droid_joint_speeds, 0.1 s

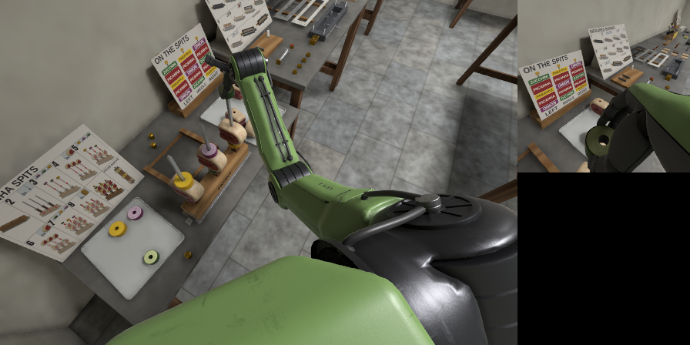R joints 35 3 87 -78 41, 688 -164 401, 25 36 -90, 83 -55 1, 40, tips 16 21 124, 24 75 125, 6 76 125, -10 43 55. Torso joints 876. Base. Camera 111 -27 894, 46 -20 -87, -40 -92 0

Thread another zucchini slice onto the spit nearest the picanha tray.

[-0.09, 0.00, -0.10, 0.19, 0.01, 0.74, 0.000, 0.000, 0.000, 0.000, 0.000, 0.000, 0.000, 0.000, 0.000, 0.000, 0.000, 0.000, 0.000, 0.000, 0.000, 0.00]
